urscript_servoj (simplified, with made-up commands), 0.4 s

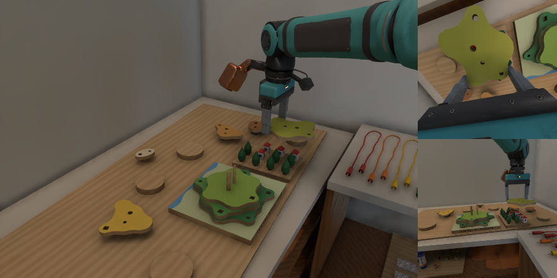R joints 16 15 89 0 76 -35, 778 -205 88, 0 0 -100, -33 94 0, 85. Camera 184 407 503, 73 -49 -49, -56 -83 -1
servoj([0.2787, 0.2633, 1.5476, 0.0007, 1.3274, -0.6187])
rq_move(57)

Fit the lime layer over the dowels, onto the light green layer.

servoj([0.1980, 0.1890, 1.6464, 0.0017, 1.2990, 0.1882])
rq_move(79)
